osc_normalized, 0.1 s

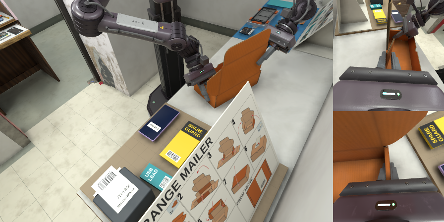R 527 -78 30, 64 10 -77, 15 -99 0, 9. L 534 113 136, 12 -81 -57, -99 -15 0, 14. Base. Camera 995 -383 627, -62 17 -77, 39 92 -11

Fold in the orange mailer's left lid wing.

[0.000, 0.000, 0.000, 0.000, 0.000, 0.000, 0.92, 0.000, 0.000, 0.000, 0.000, 0.000, 0.000, 0.99, 0.000, 0.000, 0.000]
